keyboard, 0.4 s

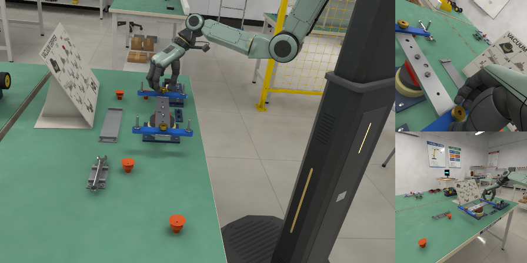R -72 511 1248, -4 100 -2, -83 -4 -55, 34, tips 19 29 149, 31 83 150, 9 83 150, -13 49 80. Base. Camera 1432, 6 48 87, 99 -11 0

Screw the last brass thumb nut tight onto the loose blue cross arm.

> a1 w1 q28 j1 x1
